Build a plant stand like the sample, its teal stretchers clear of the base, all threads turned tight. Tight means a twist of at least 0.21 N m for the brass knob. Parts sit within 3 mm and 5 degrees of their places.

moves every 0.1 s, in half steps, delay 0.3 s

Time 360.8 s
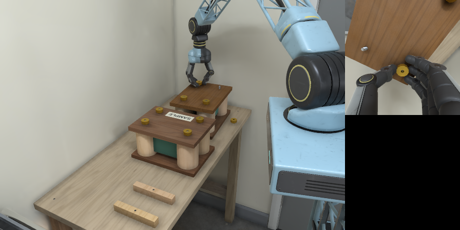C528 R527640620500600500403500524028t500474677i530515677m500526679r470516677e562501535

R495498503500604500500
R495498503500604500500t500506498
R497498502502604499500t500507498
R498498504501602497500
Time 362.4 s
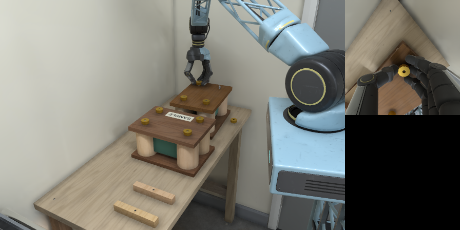C528 R526640622500600500600500498026t500478675i530515677m500527680r470516677e527509524

R500500496500596500500
R497500495499594498500m500492498
R498500497499594498500
R495500496500596500500t500503500m500491498
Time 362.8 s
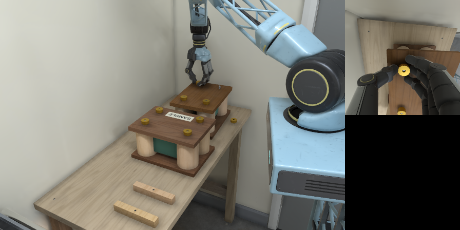C528 R526640622499600500576501435027t500477676i530515677m500527679r470516677e521513521

R496498498500596500500
R496498498500592500500m500491497
R495500499500562500500m500491497e473522490
Rt500503499
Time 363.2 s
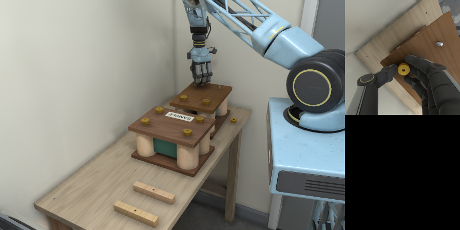C528 R526640621499600500526500404026t500477676i530515677m500526679r470516677e515518519

R497500499
hold
Rm500492497
R499502498500496500500t500499498i500504499m500496497r500504500
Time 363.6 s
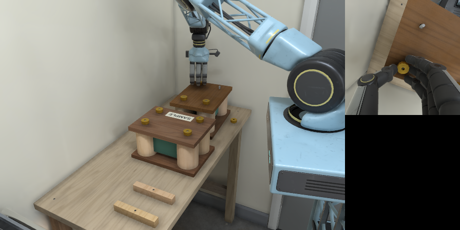C528 R526640621499600500490500400026t500476677i530515677m500525679r470516677e511520518

R500504500500492500500t500495498i500511500m500500497r500511500
R500504500500490500500t500491499i500513501m500503498r500513501
R503504501500486500500t500491499i500511501m500504498r500511501
R503502501500460500500t500495501i500506501m500504499
